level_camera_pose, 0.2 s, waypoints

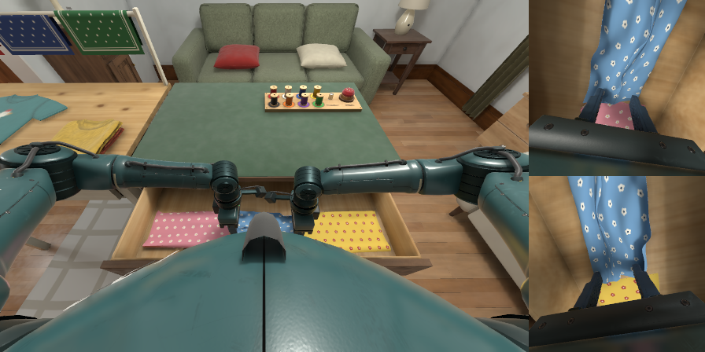R 98 553 227, 0 99 -11, 1 11 99, 53. L -91 552 244, 0 100 -10, 0 -10 -100, 46. Base. Head 0 52. Camera 1238, 0 79 62, 100 0 0
R525638307500599489501511599053 L477638311500600490500490400046 B500500500 E500500

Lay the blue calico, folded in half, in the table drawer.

R524638306500600494501506600060 L478637311500600494500494400052
